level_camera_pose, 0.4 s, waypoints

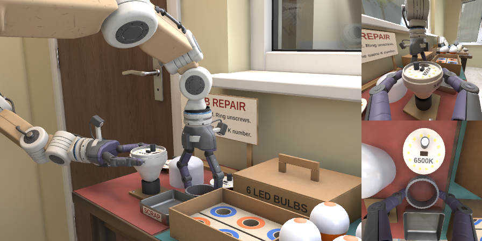R 29 340 860, 1 100 0, 66 -1 -75, 63, tips 0 -39 146, 0 40 147. L -88 268 899, 92 0 -39, -39 0 -92, 76, tips 0 48 146, 0 -44 146. Base. Camera 361, -1 21 98, 100 4 0
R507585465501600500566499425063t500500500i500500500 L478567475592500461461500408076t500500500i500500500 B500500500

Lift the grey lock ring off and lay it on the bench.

R507585465501600499566498425072t500494500i500506500 L478567475592500461461500408061t500448482i500569462
